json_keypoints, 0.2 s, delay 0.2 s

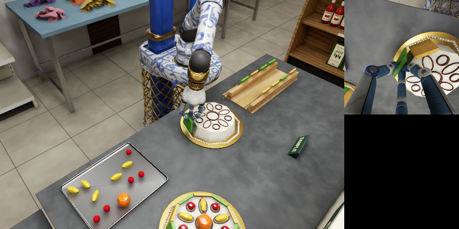R 425 -358 942, -3 -7 -100, 32 95 -7, 5, tips 0 -16 147, 7 4 146, -6 4 146. Base. Camera 932 -932 1675, -53 49 -69, 68 74 1
{"arm": {"points": [428.8, -350.2, 1061.8, 421.1, -370.2, 943.1, 429.0, -346.6, 941.2], "thumb": [0.0, -16.4, 146.9], "index": [6.6, 4.1, 146.5], "middle": [-6.0, 4.1, 146.5]}, "base": [0.0, 0.0, 0.000]}

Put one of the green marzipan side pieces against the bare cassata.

{"arm": {"points": [430.8, -342.8, 1045.2, 426.5, -357.5, 925.7, 432.9, -338.6, 924.8], "thumb": [0.0, -10.2, 144.4], "index": [0.0, 0.3, 142.4], "middle": [1.0, -0.2, 142.7]}, "base": [0.1, 0.3, 0.000]}
